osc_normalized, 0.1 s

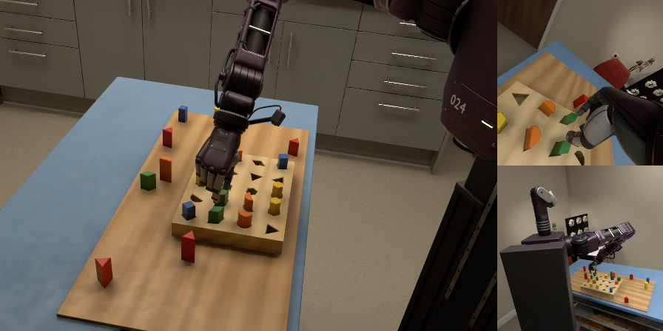R 425 -210 99, 0 -1 -100, 67 74 -1, 18, tips 13 18 104, 12 61 106, 6 36 62, -8 33 56, -17 33 50. Base. Camera 676 475 675, -33 -75 -58, -93 35 8

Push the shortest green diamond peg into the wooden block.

[0.049, -0.066, -0.001, 0.008, 0.002, -0.014, 0.54, 0.000, 0.000, 0.000, 0.000, 0.000, 0.000, 0.000, 0.000, 0.000, 0.000, 0.000, 0.000, 0.000, 0.000, 0.000, 0.000, 0.000, 0.000]
